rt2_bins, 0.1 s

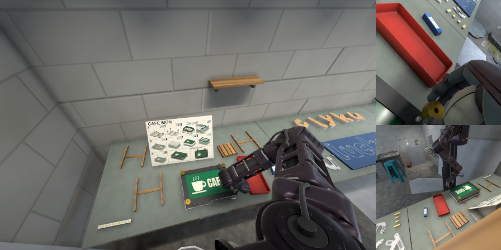R 255 -392 924, 0 0 -100, -26 -97 0, 19, tips 10 22 104, 20 51 106, 5 55 105, -9 36 47, -18 35 42. Base. Head -28 42. Camera 124 -42 1607, 66 -34 -67, -47 -89 0

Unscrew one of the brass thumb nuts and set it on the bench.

0 128 127 128 127 128 96 244 128 130 128 128 128 128 128 128 128 128 128 128 128 128 128 128 128 128 128 128
